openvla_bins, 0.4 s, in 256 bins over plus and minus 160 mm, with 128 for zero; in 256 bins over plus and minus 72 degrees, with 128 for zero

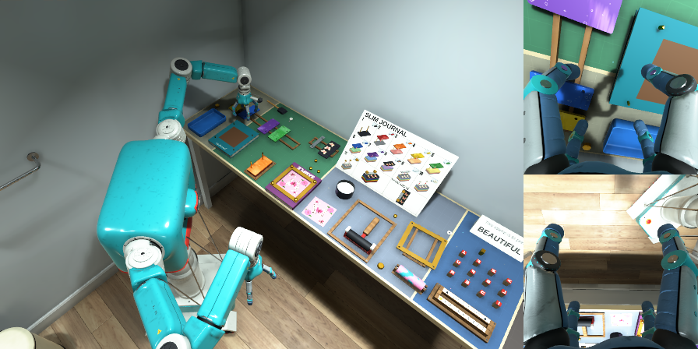R -36 308 970, 1 64 77, -4 -77 64, 126, tips 0 -73 123, 72 0 123, 0 72 123, -72 0 123. L -85 -324 1679, 0 64 77, 30 73 -61, 93, tips 0 53 123, 53 0 123, 0 -53 123, -54 0 123. Base. Camera 1194, -1 -63 -77

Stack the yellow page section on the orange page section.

128 128 128 128 128 128 255 128 128 128 128 128 128 128 128 128 128 128 128 109 71 174 128 91 83 188 128 128 128 128 128 128 128 128 128 128 128 128 128 128 128
